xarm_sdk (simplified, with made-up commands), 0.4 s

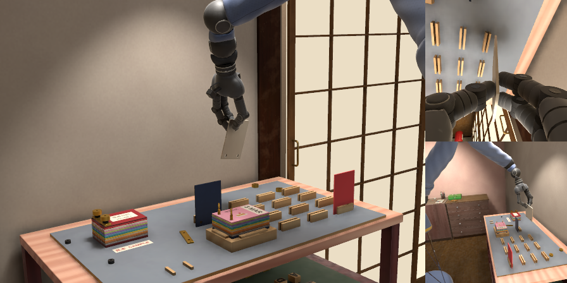R 587 -874 296, -4 -40 -92, 80 -56 21, 0, tips 0 -11 176, 15 10 178, -15 10 178. Base. Camera 377 673 552, 17 -97 -20, -99 -17 -2
arm.set_servo_cartesian([586.9, -874.1, 295.7, 167.2, 19.8, 50.6])
arm.set_gripper_position(0)
arm.move_thumb(0.0, -10.7, 175.8)
arm.move_index(15.2, 9.5, 177.6)
arm.move_middle(-15.2, 9.8, 177.7)
base.move(0.0, 0.0, 0.0)

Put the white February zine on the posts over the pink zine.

arm.set_servo_cartesian([566.0, -833.4, 280.9, 155.8, 12.0, 57.6])
arm.move_thumb(0.0, 10.4, 164.9)
arm.move_index(15.2, -7.4, 169.9)
arm.move_middle(-15.2, -7.1, 169.8)
base.move(-0.1, 0.0, 0.0)
